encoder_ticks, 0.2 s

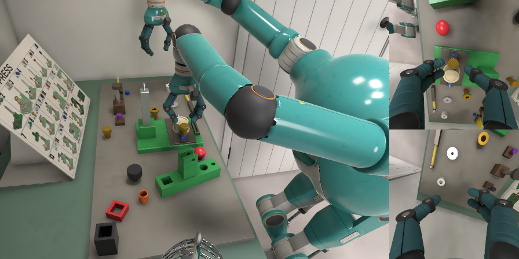R joints 136 87 -87 77 106 -106 -9, 547 -408 207, 0 0 -100, 87 49 -1, 51, tips 0 -35 145, 12 34 146, -12 34 146. L joints 135 28 -77 79 105 -93 -92, 486 -93 121, 0 -1 -100, 99 14 0, 36, tips 0 28 145, 12 -26 146, -12 -26 146. Torso joints 338. Base. Camera 579 585 599, -15 -78 -61, -99 15 5
3598,3035,1061,2919,3257,846,1950,51,0,-35,145,12,34,146,-12,34,146,3580,2372,1172,2943,3241,994,1006,36,0,28,145,12,-26,146,-12,-26,146,338,0,0,2048

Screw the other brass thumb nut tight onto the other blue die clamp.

3599,3003,1064,2922,3263,853,1968,51,0,-35,145,12,34,146,-12,34,146,3577,2419,1164,2995,3249,1003,1026,37,0,28,145,12,-25,146,-12,-27,146,338,2,-8,2033
